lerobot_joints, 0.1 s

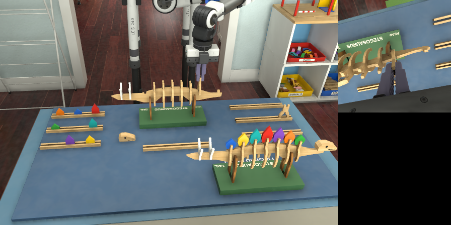R joints -78 102 90 126 80 83 133, 617 98 198, 0 0 -100, -1 100 0, 5. Torso joints 661. Base. Camera 1569 -99 739, -81 7 -59, 8 100 1
{"j1.pos": -78.0, "j2.pos": 102.2, "j3.pos": 89.5, "j4.pos": 125.6, "j5.pos": 79.7, "j6.pos": 83.3, "j7.pos": 132.6, "grip.pos": 5, "t1.pos": 660.7, "forward.pos": 0.0, "left.pos": 0.0, "turn_left.pos": 0.0}

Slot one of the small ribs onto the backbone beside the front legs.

{"j1.pos": -77.9, "j2.pos": 101.9, "j3.pos": 90.2, "j4.pos": 125.7, "j5.pos": 80.5, "j6.pos": 82.8, "j7.pos": 132.1, "grip.pos": 0, "t1.pos": 660.7, "forward.pos": 0.0, "left.pos": -0.1, "turn_left.pos": 0.0}
